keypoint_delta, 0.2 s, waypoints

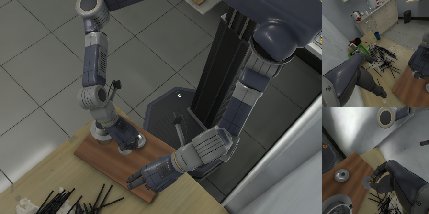R -17 1184 464, -5 99 -10, 90 0 -44, 7, tips 16 36 124, 24 59 125, 6 58 125, -10 41 57, -22 42 51. L 54 1025 311, -14 98 15, 86 4 51, 96, tips 15 12 123, 23 -106 124, 6 -106 125, -10 -40 66, -22 -39 60. Base. Camera 1363, 8 89 45, 100 -9 0

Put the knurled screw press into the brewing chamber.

R477478529502499491491500503t501513496i499494498m499494497r499501499l500500500 L489532512484490531484491532t500500500i500500500m500500500r500500500l500500500 B500500500
